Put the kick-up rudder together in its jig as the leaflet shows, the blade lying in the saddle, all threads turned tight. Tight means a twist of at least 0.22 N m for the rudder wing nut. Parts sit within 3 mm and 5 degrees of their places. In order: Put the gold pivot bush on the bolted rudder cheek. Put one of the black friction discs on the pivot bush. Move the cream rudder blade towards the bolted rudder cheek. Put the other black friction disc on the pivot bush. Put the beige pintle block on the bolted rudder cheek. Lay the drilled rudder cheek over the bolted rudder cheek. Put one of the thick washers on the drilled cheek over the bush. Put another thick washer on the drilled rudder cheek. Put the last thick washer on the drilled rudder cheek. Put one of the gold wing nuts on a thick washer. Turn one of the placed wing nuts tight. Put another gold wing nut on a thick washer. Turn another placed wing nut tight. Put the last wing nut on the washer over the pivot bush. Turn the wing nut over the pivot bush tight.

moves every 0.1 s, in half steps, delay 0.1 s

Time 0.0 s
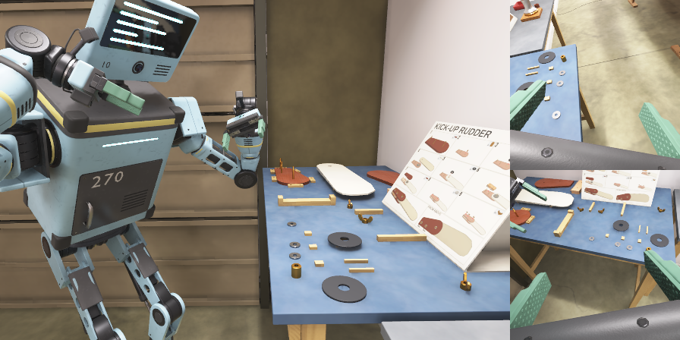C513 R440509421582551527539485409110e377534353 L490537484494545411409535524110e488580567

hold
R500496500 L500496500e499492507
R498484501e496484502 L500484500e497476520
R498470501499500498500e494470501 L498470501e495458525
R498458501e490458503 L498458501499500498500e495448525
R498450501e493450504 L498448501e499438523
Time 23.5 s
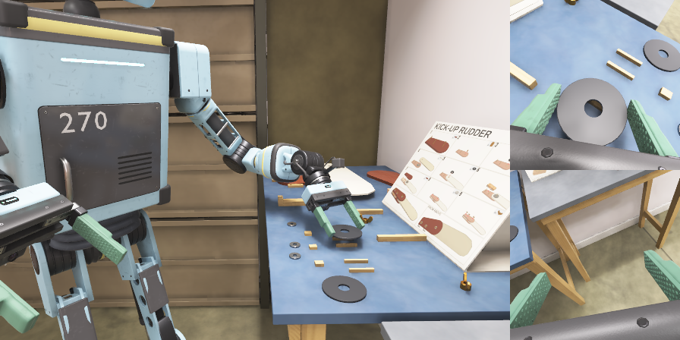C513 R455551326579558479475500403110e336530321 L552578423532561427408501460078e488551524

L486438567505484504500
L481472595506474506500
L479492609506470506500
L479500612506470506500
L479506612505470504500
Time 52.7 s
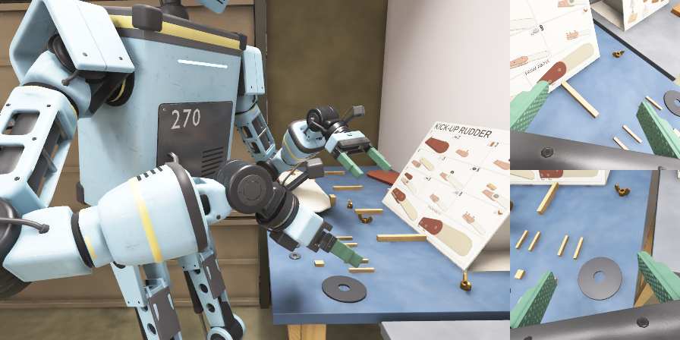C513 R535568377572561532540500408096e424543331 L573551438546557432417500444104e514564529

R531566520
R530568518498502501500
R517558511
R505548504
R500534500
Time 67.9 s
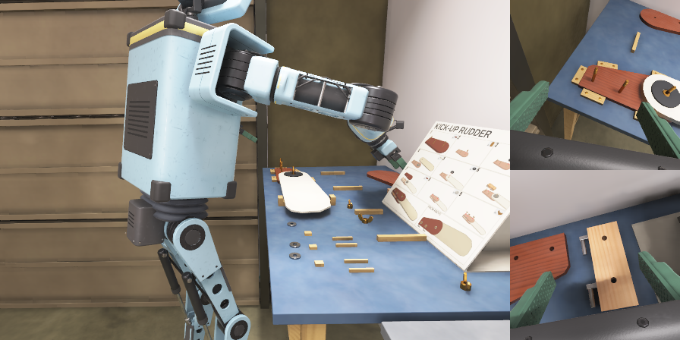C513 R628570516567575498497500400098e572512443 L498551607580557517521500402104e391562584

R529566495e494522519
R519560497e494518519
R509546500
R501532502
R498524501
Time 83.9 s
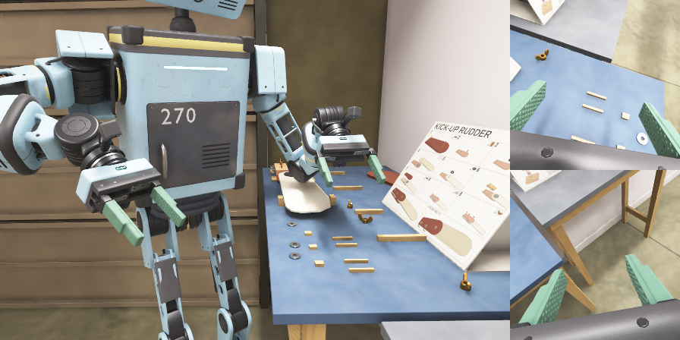C513 R464551359569557456446500416069e350507381 L553551414508558419401500490110e544563521

B500500481
B500500487
B500500493
hold
hold
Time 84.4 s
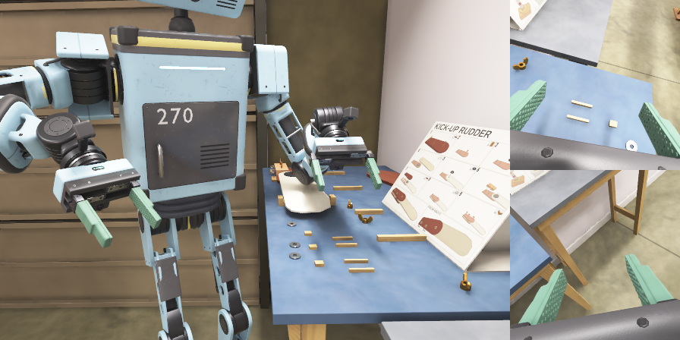C513 R456551359566557452441500419069e343507388 L548551407503558418400500496110e546563515

hold
L513496520503492510500
L526490540507486521500
L532488551507482526500
L535488556508478527500
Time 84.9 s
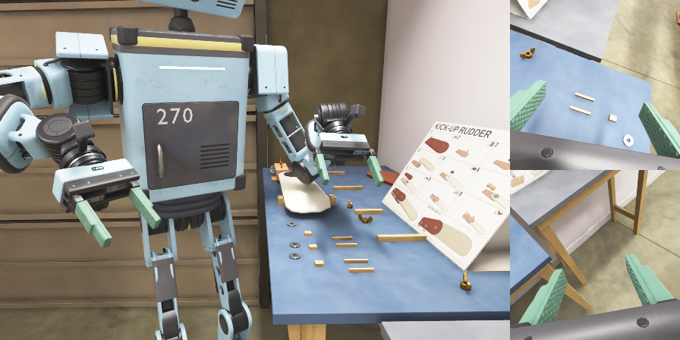C513 R456551358566557452441500419069e343507388 L553549414503561421402488487110e547563518

L536486558511476528500
L537486555511478528500
L537486555510476527500
L538486557510476527500
L536488558510476527500
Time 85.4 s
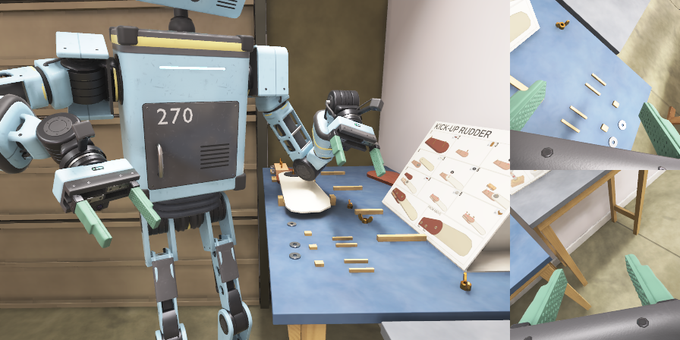C513 R456551358566557452441500419069e343507388 L562546429503568427412467466110e548561522

L536488558510474527500
L538486557511474524500e521480527
L537486555511474524500e535464547
L537486555511474524500e538454561
L538488557511472524500e534450563
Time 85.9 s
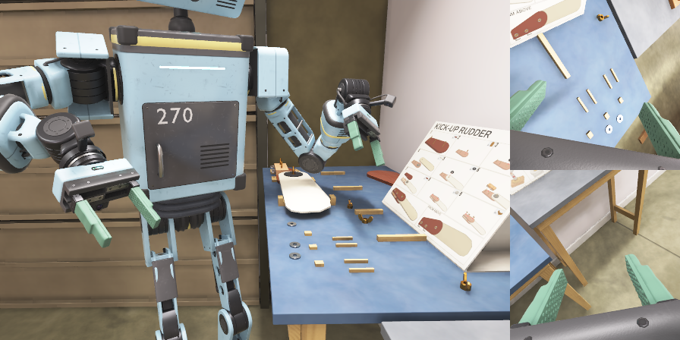C513 R456551358566557452441500419069e343507388 L572542444502576435433452443110e553556530

L538486557510472522500e527450563
L535488556510472522500e517460552
L535490556510472522500e511462546
L538494557510472522500e508466544
L538496557509472520500e504466541
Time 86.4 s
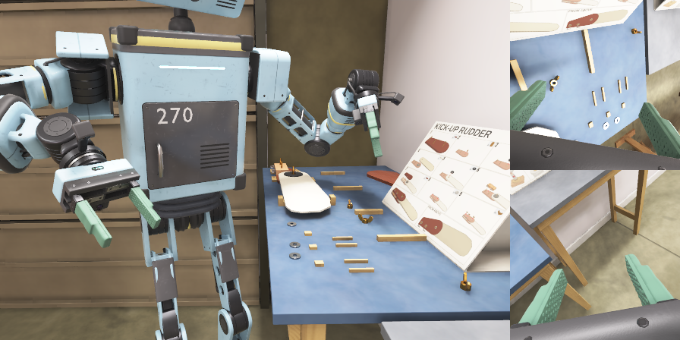C513 R456551358566557452441500419069e343507388 L583539460502582443463447423110e559544545

L535498556510470519500e501468540
L535498556510470519500e500466538
L535502556510470519500e498470535
L537504555510468518500e497466536
L537506555510468518500e495470532
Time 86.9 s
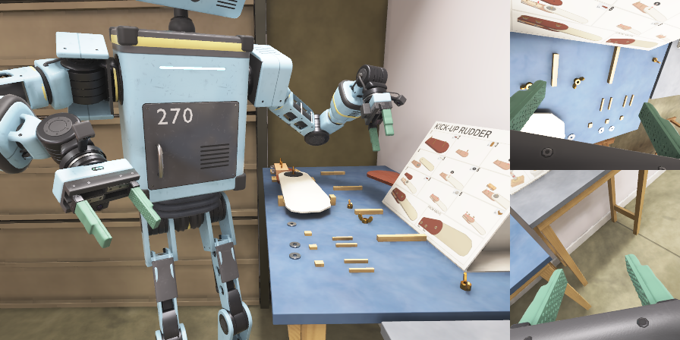C513 R456551359566558452441500419069e343507388 L593539476501587451497451413110e560535556

L537506555511470517500e497466531
L535510556511468517500e495472528
L535512556510468515500e493476524
L537514555510468515500e493476524
L536514553509466513500e494478519
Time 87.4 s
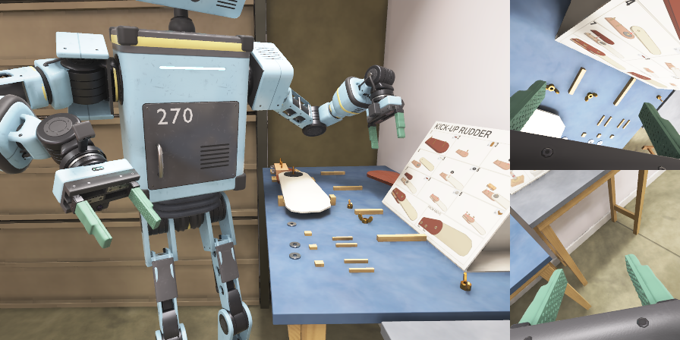C513 R456551358566557451441500419069e343507388 L603541491501592460531462413110e558528564

L534520554509466513500e494484515
L535520556511466512500e494476519
L537522555511466512500e498474517
L536524553510466510500e500482509
L534526554510466510500
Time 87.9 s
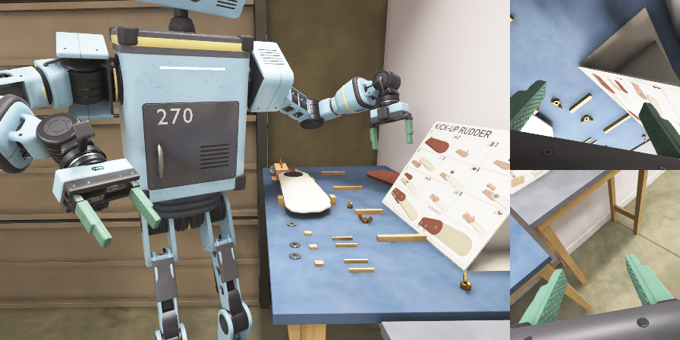C513 R456551359566558452441500419069e343507388 L613547507501595470562476425110e557521569

L534524554510466510500
L535528556510466510500
L536528553511466508500
L536526553511464508500
L536526553511464508500
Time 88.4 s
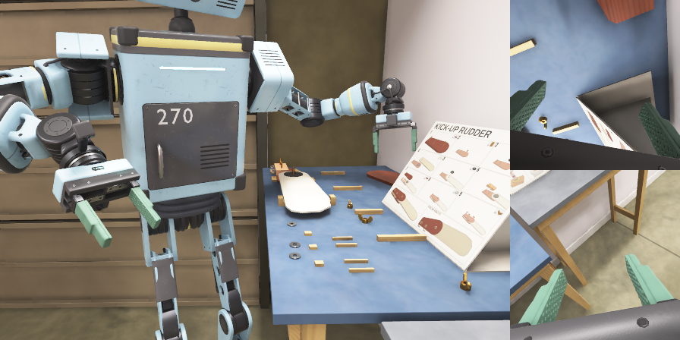C513 R456551359566557452441500419069e343507388 L622554522501598479584488448110e557519570

L535528556510466506500
L534526554512466505500
L536526553512464505500
L536526553511464503500
L536526553511464503500
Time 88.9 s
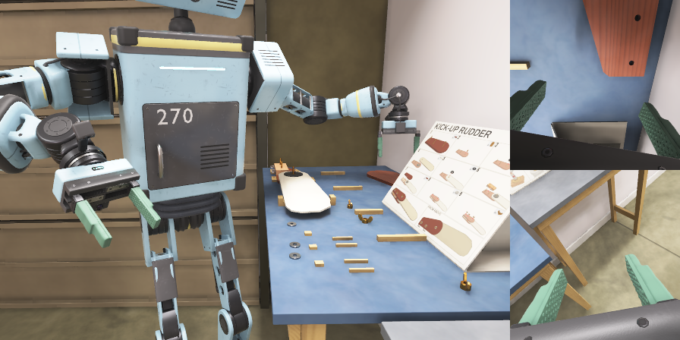C513 R456551358566557452441500419069e343507388 L632561537500599490598498479110e560517568

L534526554511464503500
L533526553510466501500
L529522546509470500500
L523516535507476501500
L513508520504488500500
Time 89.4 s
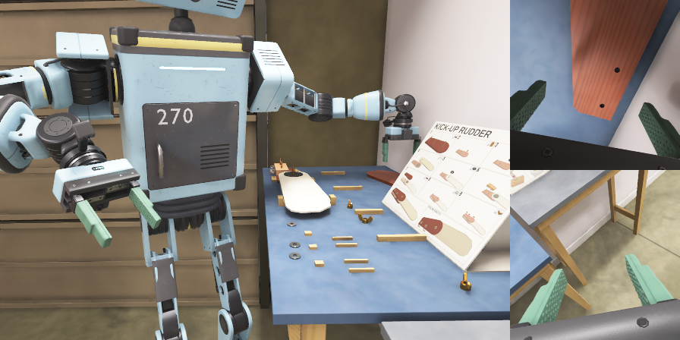C513 R456551359566557452441500419069e343507388 L641568551500600499600500510110e565514565

hold
hold
hold
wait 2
L501502497
hold
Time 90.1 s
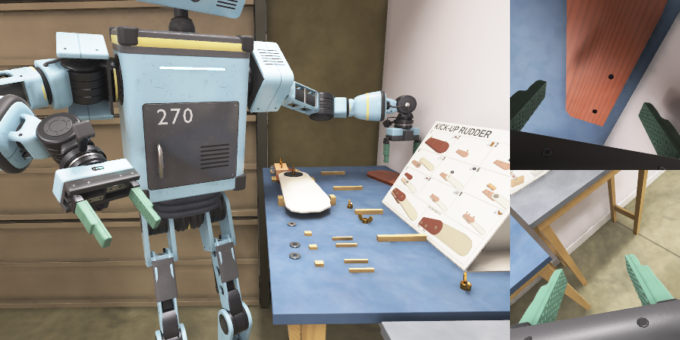C513 R456551358566557451441500419069e343507388 L642568552500600500599500513110e566514564

hold
hold
L502528492
L507558483
L507574480
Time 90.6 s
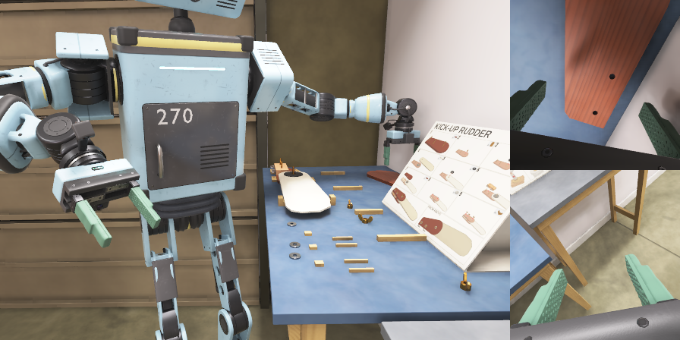C513 R456551359566557451441500419069e343507388 L642573551500600500599500513110e566514563

L505574484500502500500
L502562495
L500544504
L498528513
L498514517
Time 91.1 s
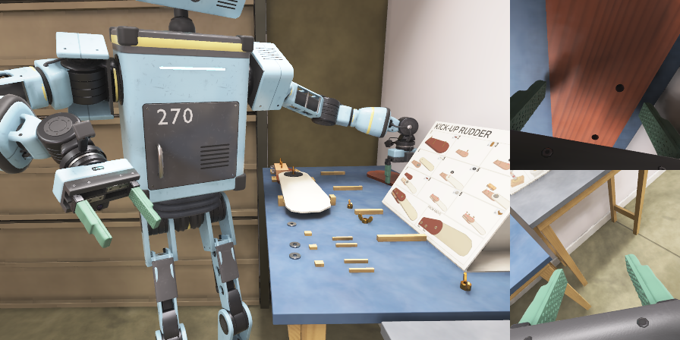C513 R456551358566557452441500419069e343507388 L643589549500600500599500512110e568518558

L498508517
L498508517
L498506513
hold
hold
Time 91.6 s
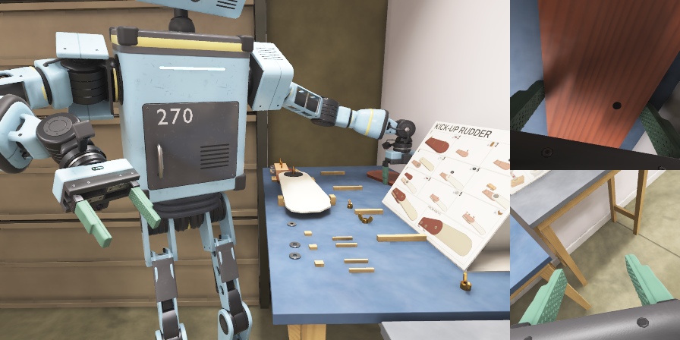C513 R456551358566557452441500419069e343507388 L643591553500600500599500512110e568519559

L498502501
L497502504500500500484
hold
hold
L498502501
hold
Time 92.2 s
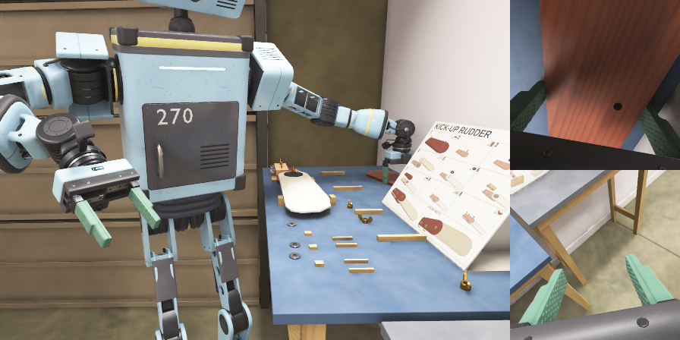C513 R456551358566557452441500419069e343507388 L642591553500600500599500512106e568519559

hold
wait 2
L500470500
L500440500
L502432499
L500438500
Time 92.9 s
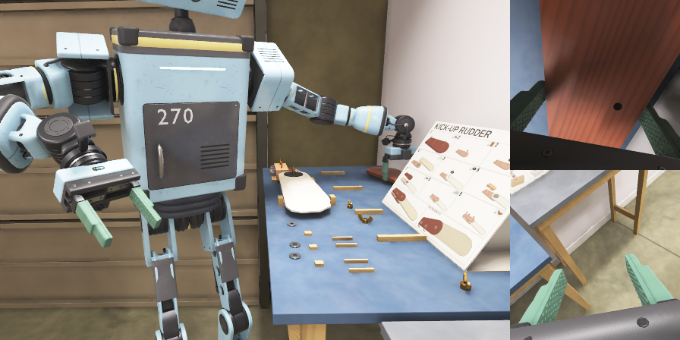C513 R456551359566557452441500419069e343507388 L642585554500600500599500512106e567517561

L500444500
L500442500
L500422500
L498402501
L498396501
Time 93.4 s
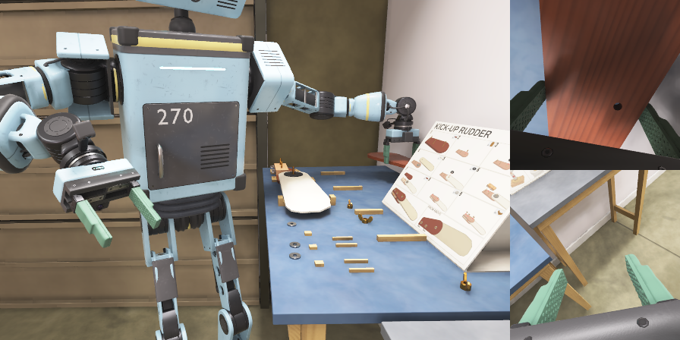C513 R456551359566557451441500419069e343507388 L642567554500600500599500512106e566512564

L498400501
L500420500
L500444500
L500470500
hold
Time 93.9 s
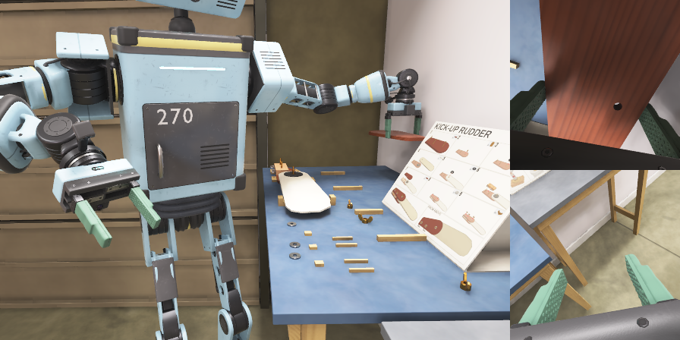C513 R456551358566557451441500419069e343507388 L642543554500600500599500512106e568505564

hold
hold
hold
B494499500
B484497501
B472494501
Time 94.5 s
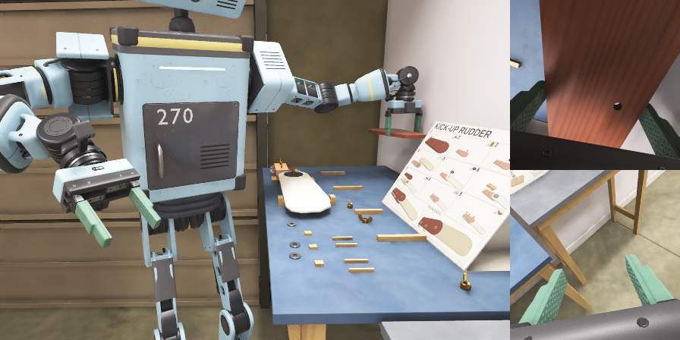C513 R456551359566558452441500419069e343507388 L642543554500600500599500512106e567505565

B461492502
B452491503
B445490503
B440489503
B438488503
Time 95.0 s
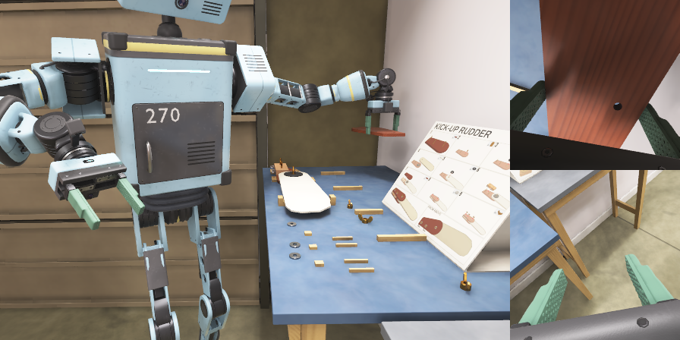C513 R442551377566557452442500419069e329507405 L627543573500600500599500513106e552505584

B437487503
B439488503
B443489503
B449490503
B457492503
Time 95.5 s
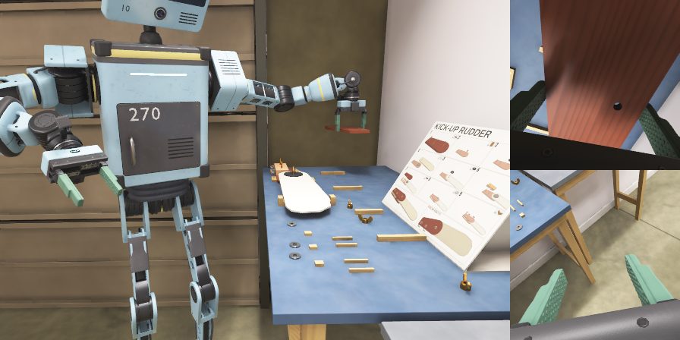C513 R420551406567557453443500418069e305507434 L602543605500600500599500514106e526505616

B467494502
B477495501
B489497501
hold
hold
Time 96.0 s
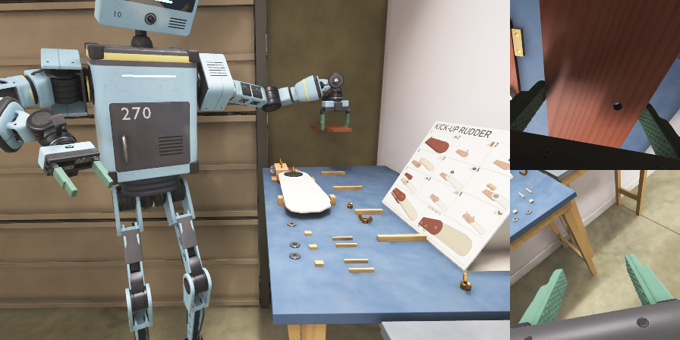C513 R411551417567557453443500418069e298507442 L592542617500600499599500515106e518506625

hold
hold
hold
hold
hold
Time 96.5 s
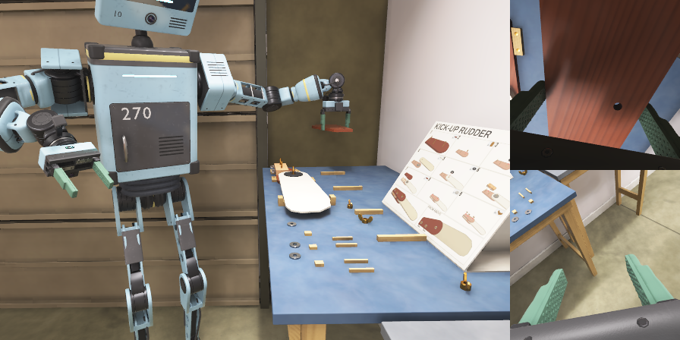C513 R412551416567557453443500418069e299507442 L593543616500600500599500515106e518505625

L501500497500502500500
L498502492497516499500
L495506487492530498500
L495508482491534496500
L495510482491534496500
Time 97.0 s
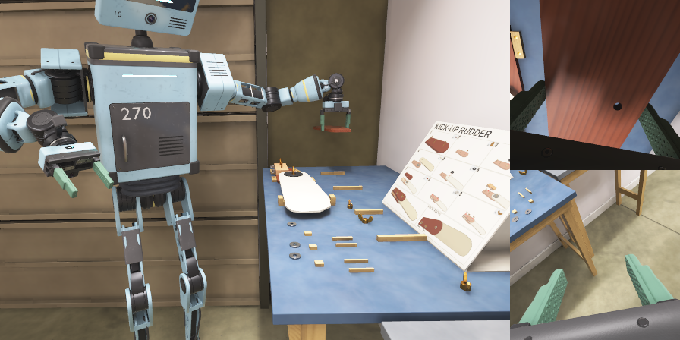C513 R412551416567557453443500418069e298507442 L592544614501600495600499499106e517507626

L495508482491534496500
L495508482491534496500
L495508482490536494500
L495508482492536493500
L495508482492534493500
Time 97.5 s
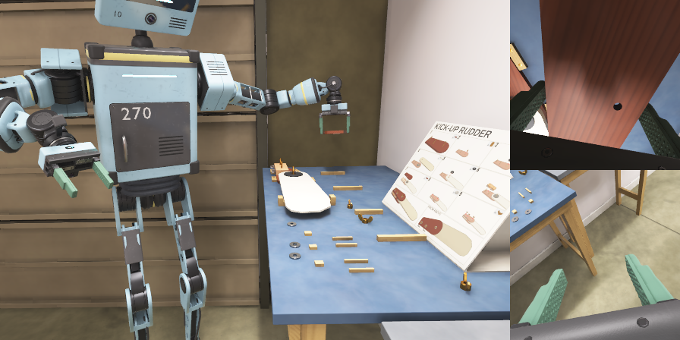C513 R412551416567557453443500418069e298507442 L591546609502599486595494469106e515509627

L495508482491534491500
L496508484491534491500
L495508482493534490500
L495508482492534489500
L495508482492532489500
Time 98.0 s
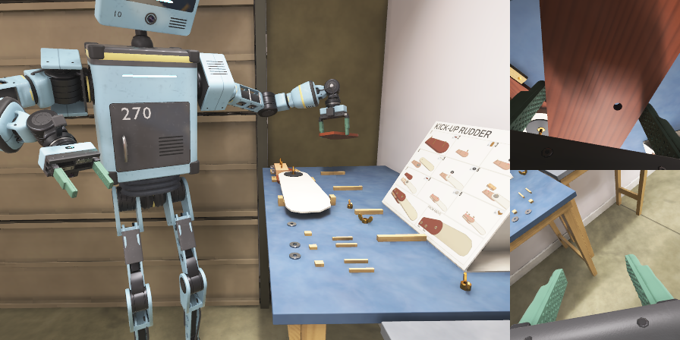C513 R412551416567557453443500418069e298507442 L590549605503597477579484441106e513512628

L496508484492532489500
L496508484492534489500
L495508482491534487500
L495508482492532486500
L495508482492532486500
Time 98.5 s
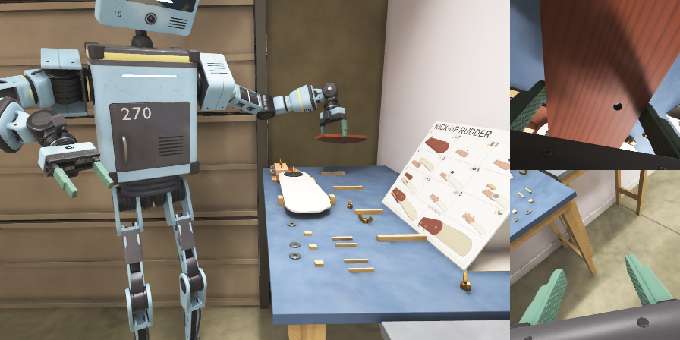C513 R412551416567557453443500418069e298507442 L588552600504594467553470421106e511515628

L495506482491532484500
L495506482491532484500
L495508482491532484500
L496508484492532481500
L496508484492530481500
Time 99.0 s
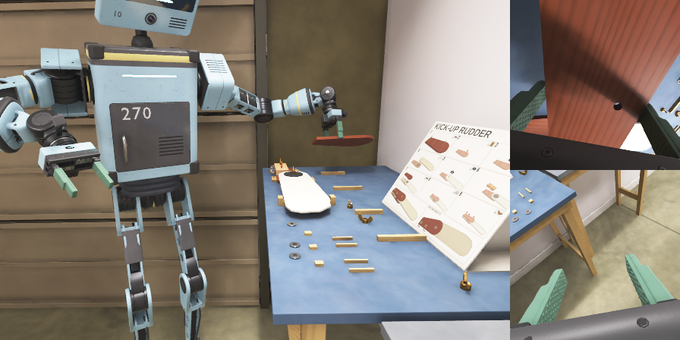C513 R412551416567557453443500418069e298507442 L587555594505590457518457412106e509520629

L495506482492530481500
L495508482492530481500
L495508482491530480500
L495508482491530480500
L496508484491530480500
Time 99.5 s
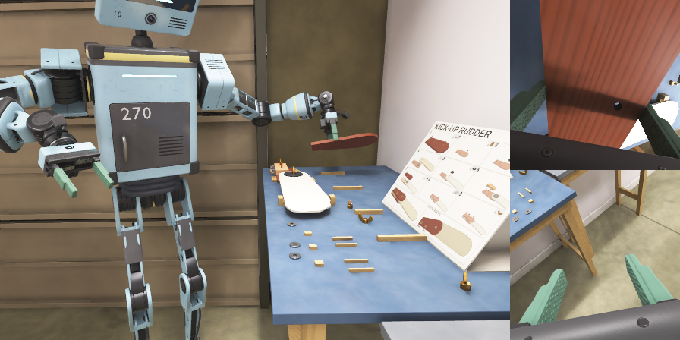C513 R412551416567557453443500418069e298507442 L586557590507586449487450414106e507523629

L496506484493530479500
L495506482492528477500
L495508482492528477500
L493508483492528477500
L495506482492528477500
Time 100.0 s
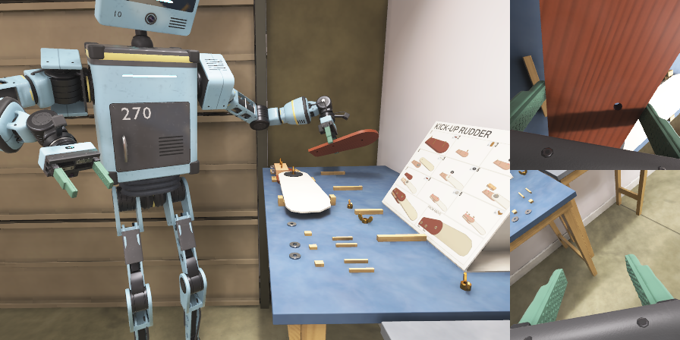C513 R412551416567557453443500418069e298507442 L584560585508580441454451426106e505527628

L496508484492526477500
L496508484491526475500
L495506482493526474500
L495506482493526474500
L495508482493524474500
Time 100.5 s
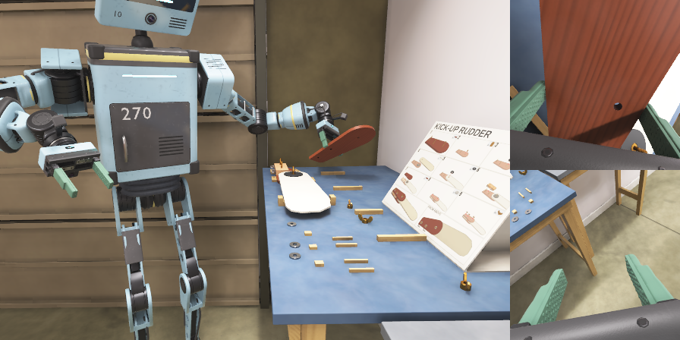C513 R412551416567557453443500418069e298507442 L583562580509574433426460446106e502532626

L494508485492524473500
L494506485492524473500
L495506482492524473500
L495506482492524473500
L496508484492522473500
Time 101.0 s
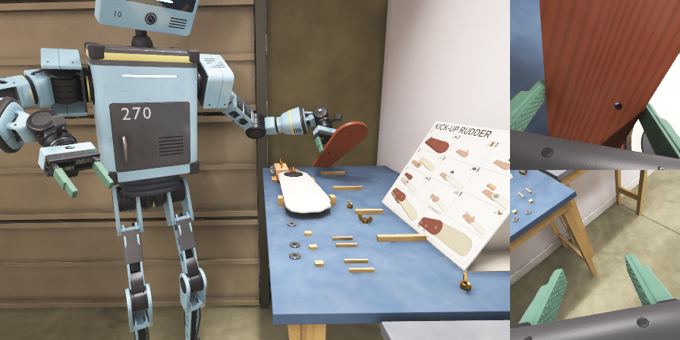C513 R412551416567557453443500418069e298507442 L581564575510566426406481471106e500538624

L496508484494520472500
L496506484495520473500
L495502491496512484500
L498500496497504495500
L500498500
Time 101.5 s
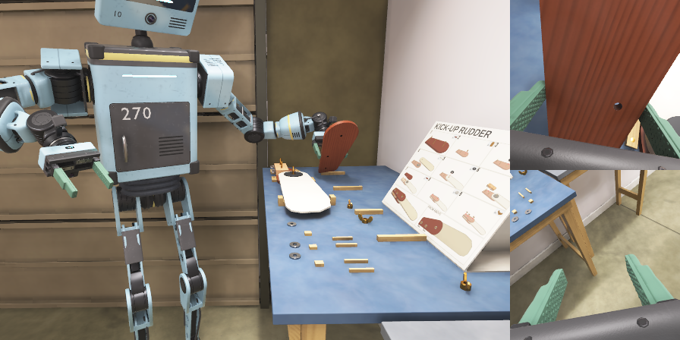C513 R412551416567557453443500418069e298507442 L580566572511560421401500486106e498541622

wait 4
L498498501
hold
hold
L500498500
hold
L503498510508502498500
L510500527523506497500
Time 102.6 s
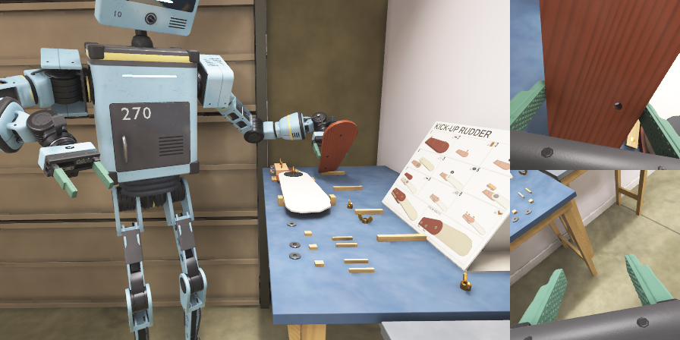C513 R412551416567557453443500418069e298507442 L580566572511560421401500487106e498541622

L515500540532508496500
L518500545534508495500
L518500545534508495500
L515500544535510497500e524462507
L515500544538510498500e525462505
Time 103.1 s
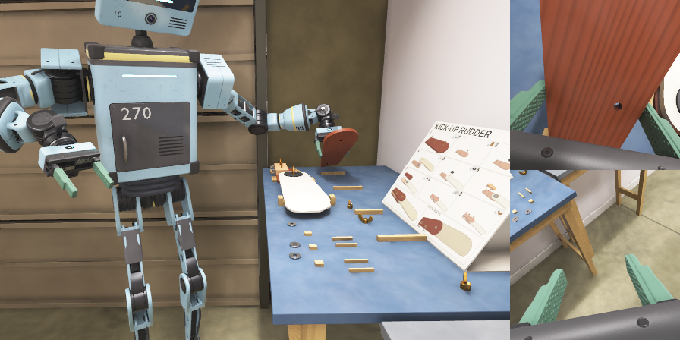C513 R412551416567557453443500418069e298507442 L585567583508582443400507496106e505529626

L516498546536510499500
L516496546534510500500
L515496544534512500500
L515498544534512500500
L516498546535512502500
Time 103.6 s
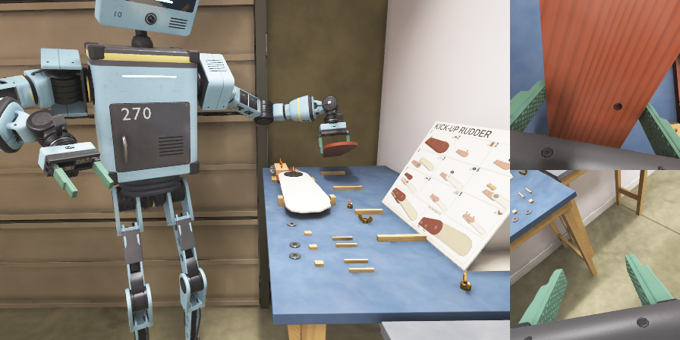C513 R412551416567557453443500418069e298507442 L588566595504595470401507508106e511520627

L516496546535510502500
L514494543533510503500
L511494533524508503500
L506496515510504501500
hold
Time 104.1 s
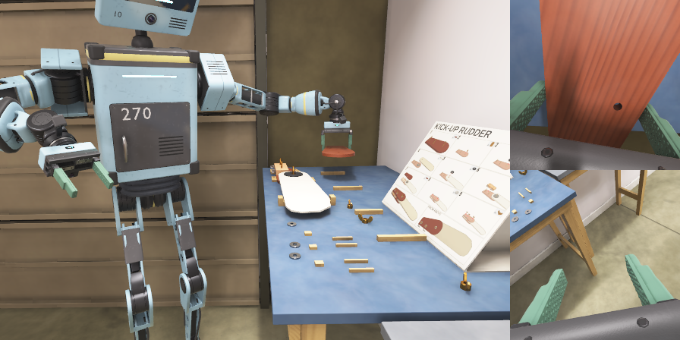C513 R412551416567557453443500418069e298507442 L592565606501600500402501520106e517511624

hold
L499498498500500500500
B502499501
B506495504
B512490508
L498496496 B519486512
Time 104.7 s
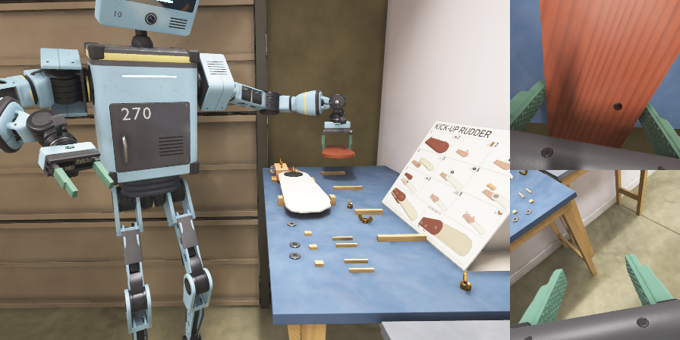C513 R413551415568557454443500418069e299507440 L592566607501600501402500520106e517510623

B526481516
B532477520
B536473523
B540470525
B543468527
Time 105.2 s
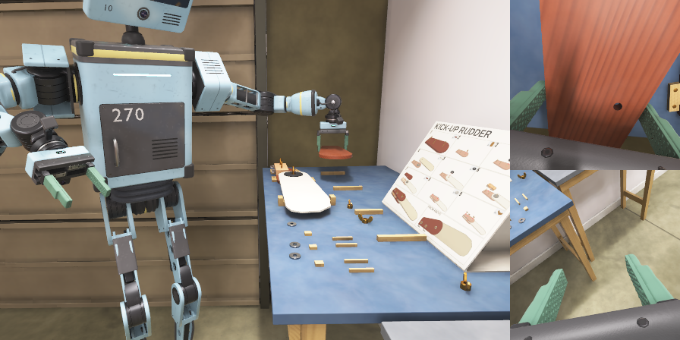C513 R419551398570557458449500414069e304507415 L585566600500600501401500513106e509510613

B545466529
B547465530
B548465530
B547466530
B546467529
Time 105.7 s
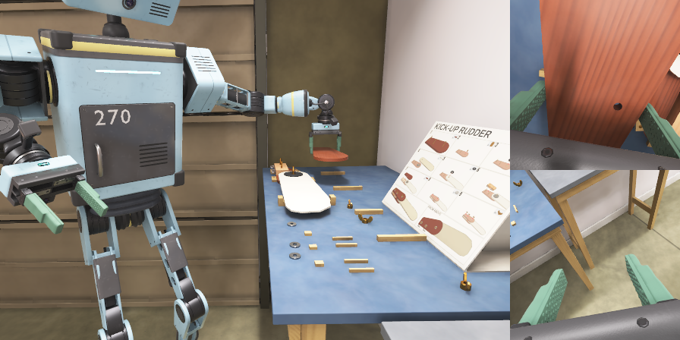C513 R431551369575557466459500409069e315507374 L575565589500600501400500502106e498510593

B543468527
B540470525
B536473523
B531477520
B525481516
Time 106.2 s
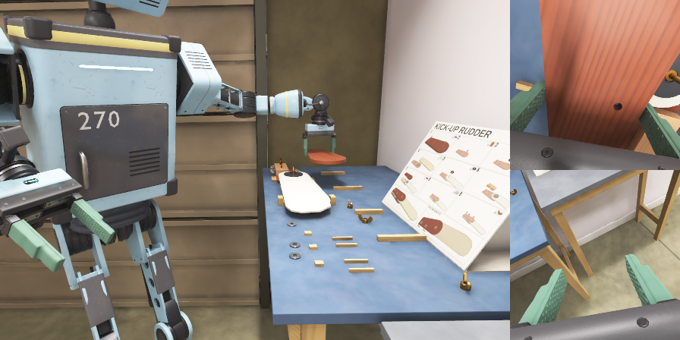C513 R446551344578557474468500405069e330507337 L566565577500600502400500492106e489510574

B519486512
B513490508
B507495504
hold
hold
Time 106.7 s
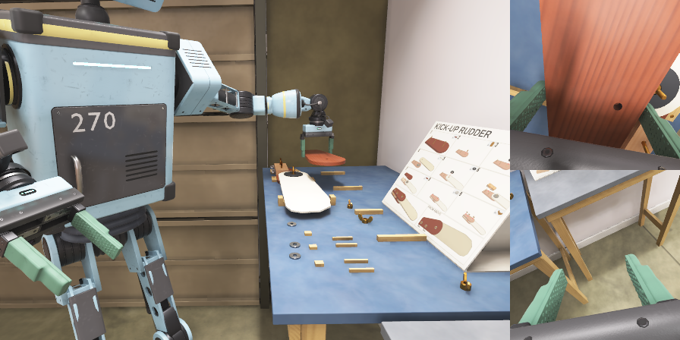C513 R453551334579558477472500404069e337507323 L563565572500600502401500488106e486510565

hold
hold
hold
L478502519
L455506538
